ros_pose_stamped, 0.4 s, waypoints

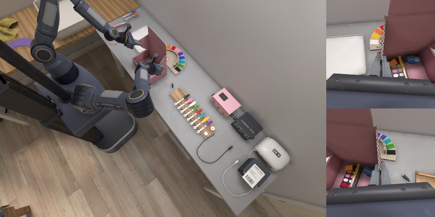R 542 -243 166, 73 10 -67, 14 -99 0, 3. L 569 -7 166, 69 -27 -67, -37 -93 0, 3. Base. Camera 110 -699 1063, 24 24 -94, 71 -70 0
right_pose: {position: {x: 0.5417, y: -0.2427, z: 0.1665}, orientation: {x: -0.912, y: -0.064, z: -0.405, w: 0.027}}
right_gripper: {position: 0.0026}
left_pose: {position: {x: 0.5694, y: -0.0071, z: 0.1659}, orientation: {x: 0.898, y: -0.171, z: 0.399, w: 0.074}}
left_gripper: {position: 0.0026}
base: {forward: 0.0000, left: 0.0000, turn_left: 0.000}

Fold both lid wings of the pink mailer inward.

right_pose: {position: {x: 0.5419, y: -0.2238, z: 0.1654}, orientation: {x: -0.909, y: 0.072, z: -0.410, w: -0.031}}
right_gripper: {position: 0.0041}
left_pose: {position: {x: 0.5649, y: -0.0272, z: 0.1644}, orientation: {x: 0.911, y: -0.034, z: 0.411, w: 0.017}}
left_gripper: {position: 0.0041}
base: {forward: -0.0002, left: 0.0000, turn_left: 0.000}
